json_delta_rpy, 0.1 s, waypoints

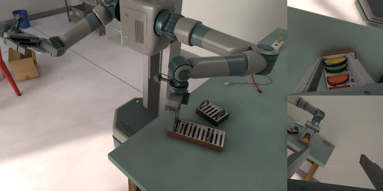R 656 11 281, -13 99 -7, 91 14 40, 128. L 401 511 47, 0 0 -100, -93 -37 0, 59. Camera 949 868 691, -57 -55 -62, -70 72 1

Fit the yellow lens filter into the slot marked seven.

{"right": {"position": {"x": 0.0, "y": -0.3, "z": 0.0}, "rotation": {"roll": 0.1, "pitch": -0.1, "yaw": 0.0}}, "left": {"position": {"x": 0.4, "y": -0.1, "z": -4.5}, "rotation": {"roll": 0.0, "pitch": 0.1, "yaw": 0.0}, "grip": 0.38}}
